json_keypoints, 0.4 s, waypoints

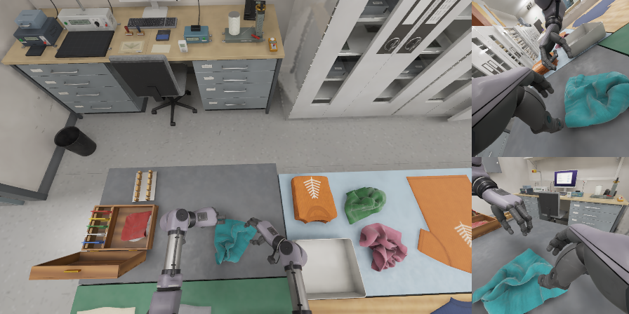R 243 -66 921, -7 60 -79, 97 23 8, 52, tips 15 13 125, 24 80 125, 5 81 126, -11 40 66, -27 37 59. L 297 91 919, 4 -24 -97, -13 96 -24, 57, tips 15 -11 124, 24 -83 125, 5 -83 125, -11 -40 66, -27 -38 60. Base. Camera 220 -2 1819, 41 -1 -91, -3 -100 0
{"right": {"points": [251.8, -138.4, 1016.2, 207.8, -74.4, 917.8, 277.9, -57.7, 924.0], "thumb": [14.7, 13.1, 124.5], "index": [23.5, 80.3, 125.4], "middle": [5.0, 80.7, 125.7], "ring": [-11.3, 39.8, 65.7], "little": [-27.0, 37.2, 59.3]}, "left": {"points": [292.6, 120.3, 1035.7, 292.1, 128.3, 910.0, 301.9, 54.6, 928.6], "thumb": [15.2, -11.0, 124.3], "index": [23.7, -82.6, 125.3], "middle": [5.0, -82.8, 125.1], "ring": [-11.3, -39.9, 66.0], "little": [-27.1, -38.0, 59.5]}, "base": [0.0, 0.0, 0.000]}

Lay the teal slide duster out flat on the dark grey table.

{"right": {"points": [254.2, -137.4, 1008.9, 214.3, -74.0, 910.0, 275.4, -58.2, 915.8], "thumb": [14.7, 18.1, 124.5], "index": [23.5, 75.3, 125.4], "middle": [5.0, 74.7, 125.7], "ring": [-11.7, 40.1, 65.4], "little": [-26.5, 37.3, 59.4]}, "left": {"points": [292.6, 118.3, 1027.7, 292.4, 123.1, 902.8, 301.4, 55.8, 919.8], "thumb": [15.2, -17.0, 124.3], "index": [23.7, -80.6, 125.2], "middle": [5.0, -80.8, 125.1], "ring": [-11.4, -39.9, 66.1], "little": [-27.2, -38.0, 59.6]}, "base": [-0.1, -0.1, 0.000]}
